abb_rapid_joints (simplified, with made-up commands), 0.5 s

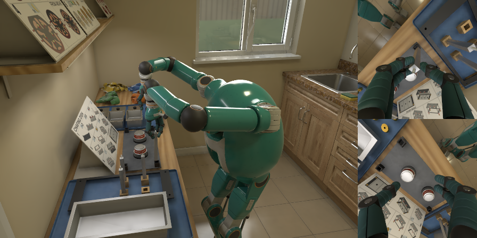R joints 76 96 -45 122 -72 97 102, 359 -337 204, 1 0 -100, -59 81 0, 71, tips 0 -45 145, 12 43 147, -12 43 147. L joints 110 27 -69 88 -80 95 116, 413 -68 188, 0 0 -100, 86 51 0, 9, tips 0 13 145, 12 -14 147, -12 -12 146. Torso joints 471. Base. Camera 724 942 775, -36 -83 -43, -92 40 -1
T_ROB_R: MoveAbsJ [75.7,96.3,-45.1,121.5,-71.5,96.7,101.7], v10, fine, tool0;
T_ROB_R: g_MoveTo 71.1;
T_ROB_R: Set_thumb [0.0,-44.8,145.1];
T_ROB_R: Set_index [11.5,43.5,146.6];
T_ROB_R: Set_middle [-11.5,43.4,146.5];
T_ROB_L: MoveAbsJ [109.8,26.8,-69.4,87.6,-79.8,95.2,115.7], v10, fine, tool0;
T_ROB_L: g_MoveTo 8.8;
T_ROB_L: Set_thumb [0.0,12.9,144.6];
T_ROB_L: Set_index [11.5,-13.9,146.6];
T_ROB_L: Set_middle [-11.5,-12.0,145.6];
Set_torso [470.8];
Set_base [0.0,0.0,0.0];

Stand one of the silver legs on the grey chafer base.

T_ROB_R: g_MoveTo 71.3;
T_ROB_R: Set_thumb [0.0,-45.0,145.1];
T_ROB_R: Set_index [11.5,43.8,146.7];
T_ROB_R: Set_middle [-11.5,43.7,146.5];
T_ROB_L: MoveAbsJ [108.7,26.6,-69.4,87.4,-79.9,94.6,113.2], v20, fine, tool0;
T_ROB_L: g_MoveTo 0.0;
T_ROB_L: Set_thumb [0.0,4.4,140.8];
T_ROB_L: Set_index [11.5,-4.9,143.4];
T_ROB_L: Set_middle [-11.5,-6.2,143.6];
